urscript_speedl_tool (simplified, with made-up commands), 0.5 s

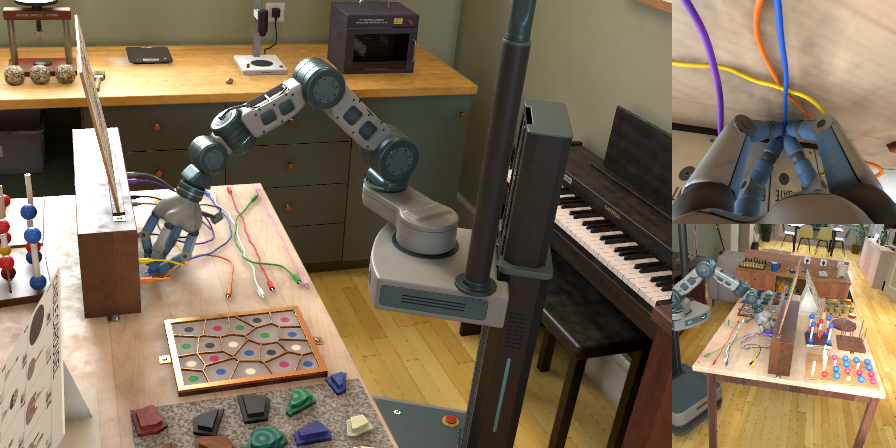R -333 898 1529, -40 87 -29, -9 -35 -93, 9, tips 0 -17 158, 18 0 158, 0 12 158, -13 0 158. Base. Camera 925, 3 45 89, 100 -7 0

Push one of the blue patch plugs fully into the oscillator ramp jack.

speedl(in_tool([0.000, 0.000, 0.000, 0.00, 0.00, 0.00]), a=5)
rq_move(255)
set_thumb([0.000, 0.000, 0.000])
set_index([0.000, 0.000, 0.000])
set_middle([0.000, -0.015, -0.001])
set_ring([0.016, 0.000, 0.000])
set_base([0.000, 0.000, 0.000])
